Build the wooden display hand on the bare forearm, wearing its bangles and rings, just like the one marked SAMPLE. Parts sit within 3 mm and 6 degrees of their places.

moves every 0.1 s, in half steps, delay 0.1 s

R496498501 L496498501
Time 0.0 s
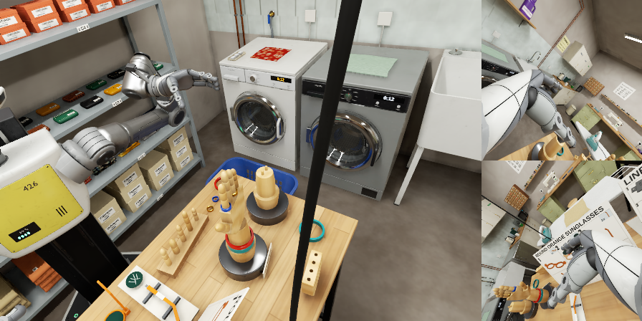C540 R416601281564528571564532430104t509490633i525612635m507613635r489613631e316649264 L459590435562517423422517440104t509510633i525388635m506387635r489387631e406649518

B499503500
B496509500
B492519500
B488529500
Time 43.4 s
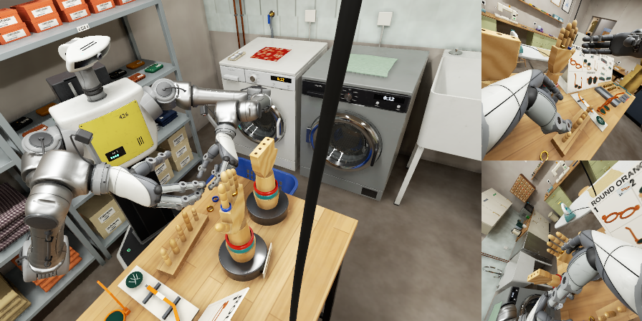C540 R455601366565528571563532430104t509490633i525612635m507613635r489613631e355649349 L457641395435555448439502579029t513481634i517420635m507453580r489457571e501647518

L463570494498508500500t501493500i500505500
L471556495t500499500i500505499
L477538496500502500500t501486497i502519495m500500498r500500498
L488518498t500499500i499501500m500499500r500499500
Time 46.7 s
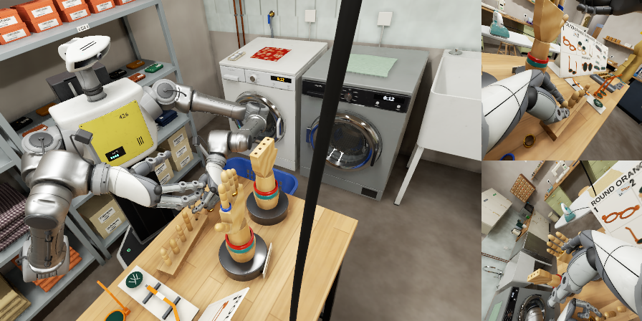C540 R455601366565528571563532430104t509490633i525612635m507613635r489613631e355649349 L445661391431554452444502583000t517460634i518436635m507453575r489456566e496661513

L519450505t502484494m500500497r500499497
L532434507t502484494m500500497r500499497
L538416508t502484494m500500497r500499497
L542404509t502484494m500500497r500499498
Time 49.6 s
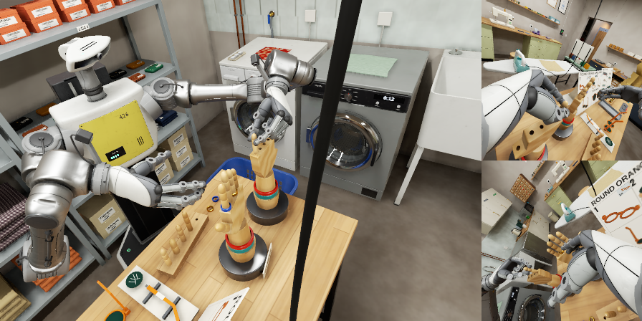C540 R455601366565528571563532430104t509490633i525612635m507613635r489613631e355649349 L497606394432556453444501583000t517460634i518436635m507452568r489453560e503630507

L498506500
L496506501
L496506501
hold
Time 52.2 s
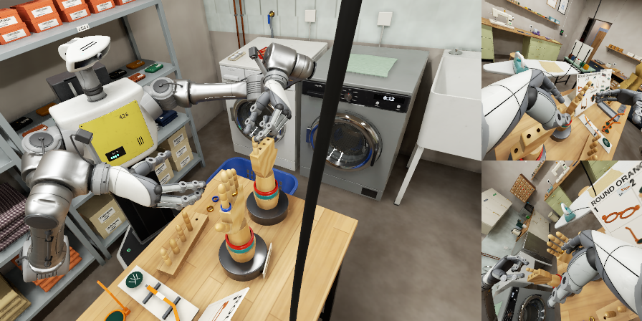C540 R455601366565528571563532430104t509490633i525612635m507613635r489613631e355649349 L495600394432556453444501583015t515471634i516427635m506453580r489457571e503627506

L413482474501500496500
L403498465
L402518461502500498500
L410542458501500496500
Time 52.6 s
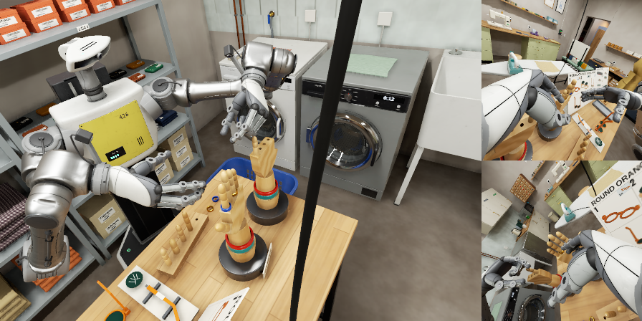C540 R455601366565528571563532430104t509490633i525612635m507613635r489613631e355649349 L479597388433558453444502582015t515471634i516427635m506453580r489457571e503623501

L420556458
L428568459502500498500
L435574460
L439578459
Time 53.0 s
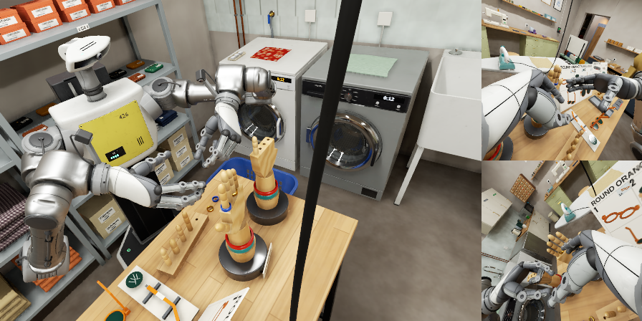C540 R455601366565528571563532430104t509490633i525612635m507613635r489613631e355649349 L463609379435560454443502582015t515471634i516427635m506453580r489457571e502625495

L443580461500500498500e487544458
L445582460
L447582460
L449582460502500498500
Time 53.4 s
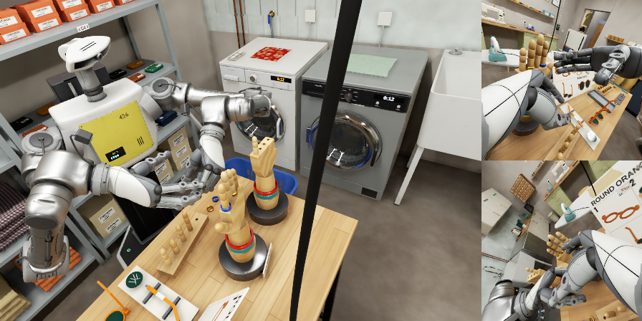C540 R455601366565528571563532430104t509490633i525612635m507613635r489613631e355649349 L450626370435561454444502583015t515471634i516427635m506453580r489457571e499633487

L449582462
L449580464
L452574465
L459562472
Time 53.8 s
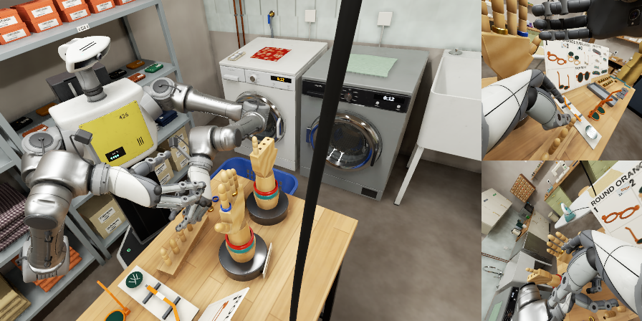C540 R455601365565528571563532430104t509490633i525612635m507613635r489613631e355649349 L440644362436562455444502583015t515471634i516427635m506453580r489457571e496642479

L469544481
L482526489
hold
L498500502
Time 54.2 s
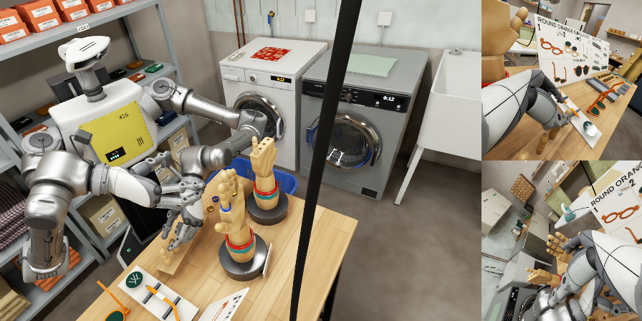C540 R455601365565528571563532430104t509490633i525612635m507613635r489613631e355649349 L433654357436562455444502583015t515471634i516427635m506453580r489457571e492648474

hold
L498498502
hold
hold
L500498502
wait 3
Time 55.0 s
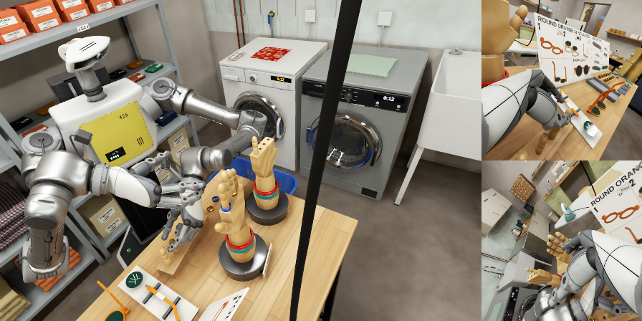C540 R455601365565528571563532430104t509490633i525612635m507613635r489613631e355649349 L434654357436562455444502583015t515471634i516427635m506453580r489457571e492648474

L493512497
L487524492
L482530489
L482526491t501497500i500502500
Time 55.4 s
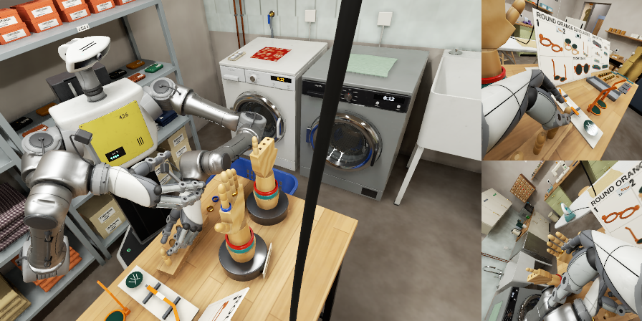C540 R455601365565528571563532430104t509490633i525612635m507613635r489613631e355649349 L432658355436562455444502583015t515471634i516427635m506453580r489457571e491649473

L487520494500500500500t501494500i500505500
L489512498
Lt501495500i500505500
Lt501496500i501505500
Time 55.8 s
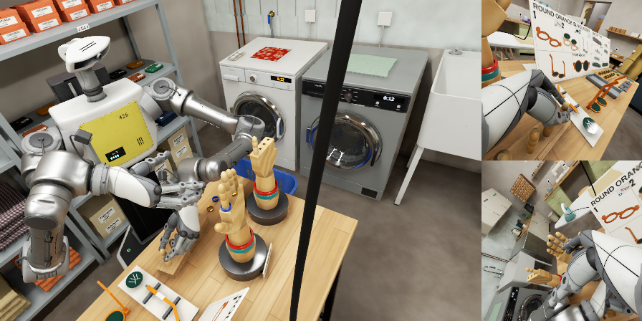C540 R455601365565528571563532430104t509490633i525612635m507613635r489613631e355649349 L430662354436562455444502583007t516466634i517431636m506453580r489457571e490652472

Lt501496500i501505500
Lt501496500i501506500
Lt500496499i500505499
Lt501490496i501510496m500500498r500500497
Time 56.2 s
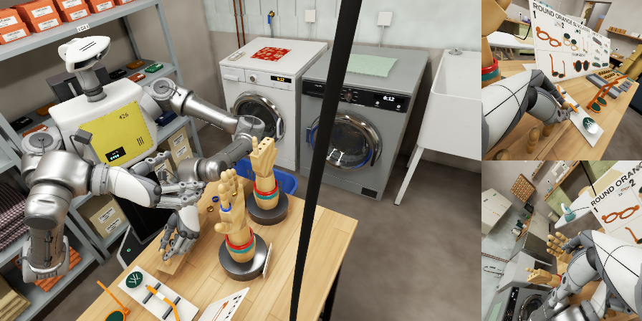C540 R455601365565528571563532430104t509490633i525612635m507613635r489613631e355649349 L430662354436562455444502583003t516464635i517435636m506453580r489457571e490652471

L498496502t501483494i502516494m500500496
L498484502t502483494i503515494r500500497
L498470500t502482494i503516494m500500497r500500497
L498464500t502482494m500500497r500500497
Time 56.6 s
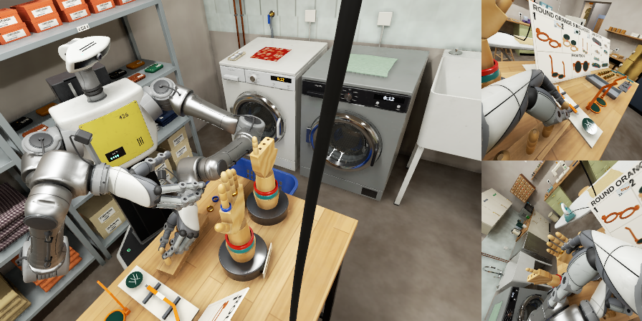C540 R455601365565528571563532430104t509490633i525612635m507613635r489613631e355649349 L430660354436562455444502583002t516463634i518437635m506453576r489457568e490651471

L498466502t502483494m500500497r500500497
L511468504t502483494m500500497r500500497
L525468504t502483494m500500497r500499497
L540460512t502483494m500500497r500499497
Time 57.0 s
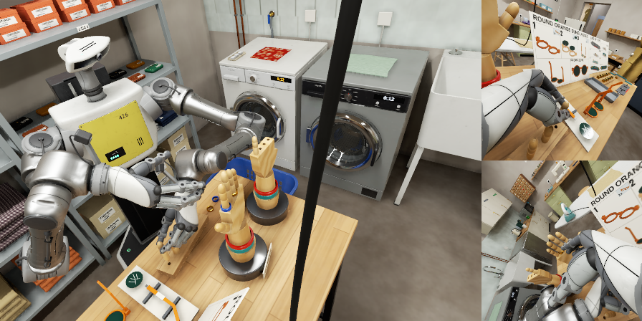C540 R455601365565528571563532430104t509490633i525612635m507613635r489613631e355649349 L431653354436562455444502583002t516463634i518437635m507453573r489456564e491647470

L550448522500498500500t502483494m500500497
L555434538t502483494m500499497r500499498e520474533
L554428548500498500500t502483494
L554428556500498500500t502483494m500499498r500499499
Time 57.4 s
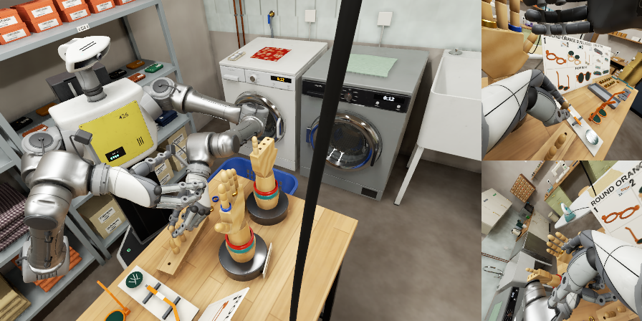C540 R455601365565528571563532430104t509490633i525612635m507613635r489613631e355649349 L442642359436562454443502582002t516463634i518437635m507452569r489455561e494642476

L549426563500498500500t502483494r500498499
L545428568500498500500t502483494
L544430570500498500500t502483494
L544432572500498500500t502483494
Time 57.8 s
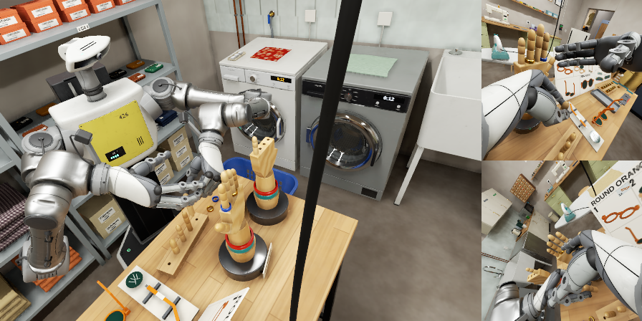C540 R455601366565528571563532430104t509490633i525612635m507613635r489613631e355649349 L453627372437562452441502581002t516463634i518437635m507452568r489453560e500634488

L546434572500498500500t502483494
L548436571500498500500t502483494
L552438569500498500500t502483494
L557440566500498500500t502483494
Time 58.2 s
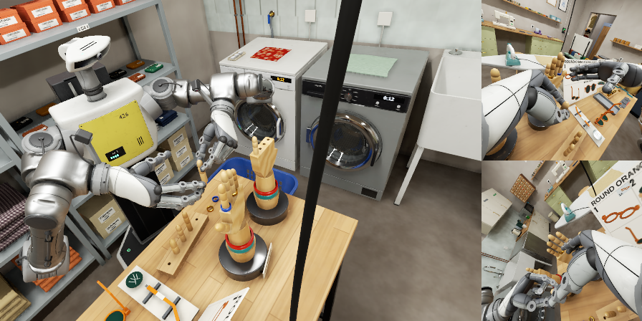C540 R455601366565528571563532430104t509490633i525612635m507613635r489613631e355649349 L463613387439562451439503579002t516463634i518437635m507452568r489453560e503627502

L565444560502498500500
L577448550502498500500
L586456541500498500500
L589466524
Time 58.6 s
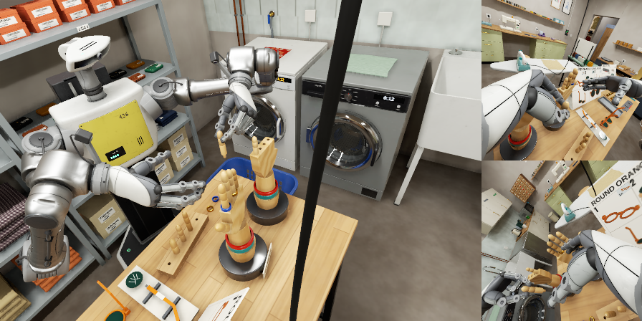C540 R455601366565528571563532430104t509490633i525612635m507613635r489613631e355649349 L478602398440562450438502578002t516463634i518437635m507452568r489453560e503622513

L587476510
L572486496
L557494491
L539500490500498500500
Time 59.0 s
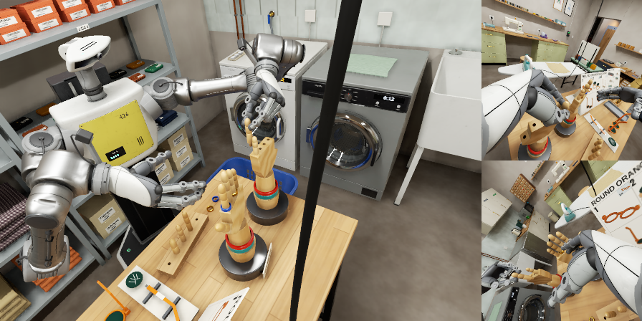C540 R455601366565528571563532430104t509490633i525612635m507613635r489613631e355649349 L496598400439562450438502578002t516463634i518437635m507452568r489453560e503622514

L523502494
L510502496
hold
hold
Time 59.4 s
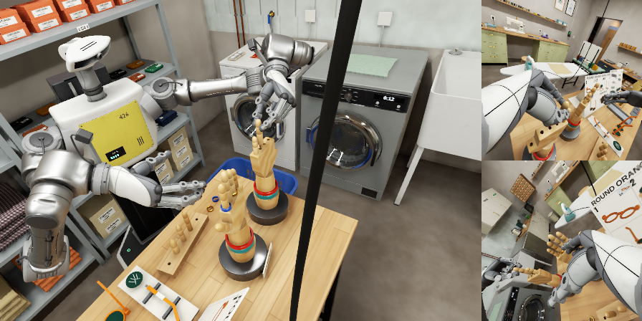C540 R455601366565528571563532430104t509490633i525612635m507613635r489613631e355649349 L501598399439562450437502578002t516463634i518437635m507452568r489453560e503622511

hold
hold
hold
L494496501
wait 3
